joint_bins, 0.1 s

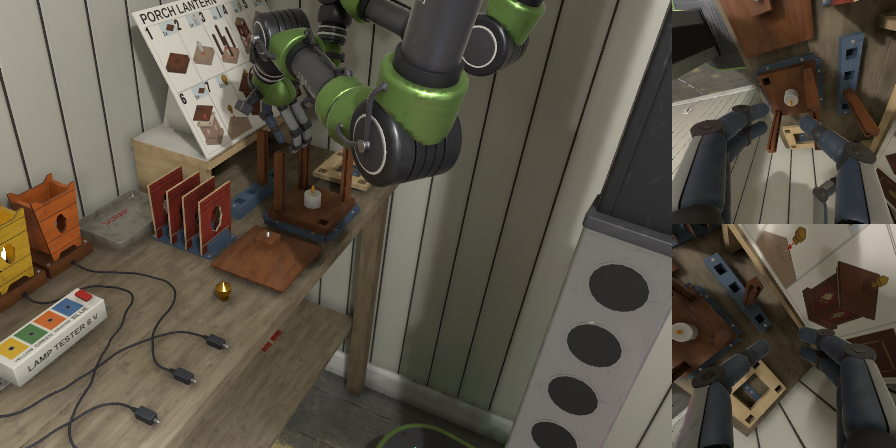R joints 6 14 87 22 -110 14, 603 -206 214, 50 15 -86, 83 -39 41, 32, tips 0 -25 145, 12 24 147, -12 24 147. L joints -27 5 96 4 -62 -160, 494 -43 205, -12 -27 -96, 97 -21 -7, 34, tips 0 26 145, 12 -24 146, -12 -26 147. Torso joints 843. Base. Camera -115 742 668, 44 -71 -55, -83 -56 6

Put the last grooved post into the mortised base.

125 129 126 119 128 115 65 128 128 128 128 128 128 128 128 128 132 123 135 131 125 124 68 128 128 128 128 128 128 128 128 128 128 128 128 128
